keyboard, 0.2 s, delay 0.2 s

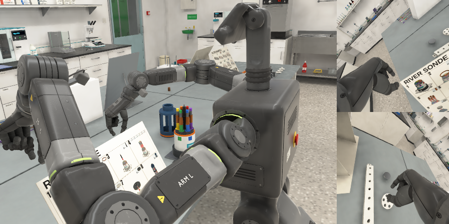R -217 447 1007, 0 100 0, -90 0 -44, 10, tips 15 29 125, 15 64 125, 6 44 74, -10 40 66, -21 39 59. L -305 295 545, 0 100 0, 85 0 -52, 9, tips 15 -30 124, 15 -65 125, 6 -43 74, -10 -40 66, -22 -39 60. Base. Camera 626, -1 34 94, 100 3 0

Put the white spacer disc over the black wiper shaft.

R> a7 f15 w8 e8
